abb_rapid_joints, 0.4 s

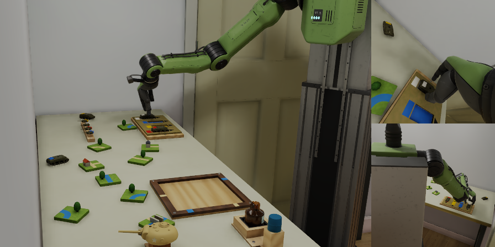R joints 18 40 67 -109 99, 377 -564 50, -16 4 -99, -54 -84 5, 24, tips 15 19 125, 15 73 126, 6 44 73, -10 40 65. Torso joints 755. Base. Camera 1590 581 463, -76 -59 -27, -62 78 3
MoveAbsJ [18.5,39.8,67.3,-108.8,98.8], vmax, fine, tool0;
g_MoveTo 24.2;
Set_thumb [15.1,19.0,124.6];
Set_index [15.0,72.8,125.7];
Set_middle [6.3,43.5,73.2];
Set_ring [-10.0,40.4,65.2];
Set_torso [755.1];
Set_base [0.0,0.0,0.0];

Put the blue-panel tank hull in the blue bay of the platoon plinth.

MoveAbsJ [13.1,42.1,77.9,-105.0,109.3], vmax, fine, tool0;
g_MoveTo 22.3;
Set_thumb [15.0,20.9,124.7];
Set_index [14.8,72.8,124.8];
Set_middle [6.0,43.6,74.4];
Set_ring [-10.0,40.3,65.3];
Set_base [0.3,0.0,0.0];
